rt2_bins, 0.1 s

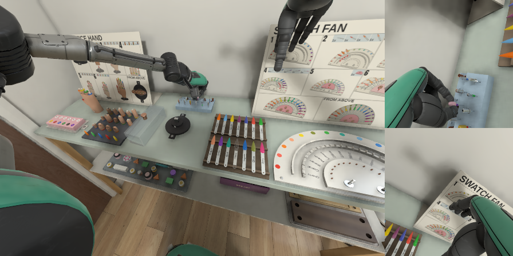R 602 4 257, 0 0 -100, 100 0 0, 96, tips 15 -12 123, 21 106 124, 4 106 125, -13 107 122, -28 104 102. L 665 263 56, 25 25 -94, -84 54 -8, 0, tips 15 -37 125, 16 -58 125, 6 -44 69, -10 -40 62, -22 -39 56. Camera 182 37 403, 61 35 -71, 40 -91 -10

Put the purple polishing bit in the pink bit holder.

0 128 128 128 128 128 128 0 128 128 128 128 128 128 128 128 128 128 128 128 128 128 128 128 128 132 128 128 128 255 128 128 128 128 128 128 128 128 128 128 128 128 128 128 128
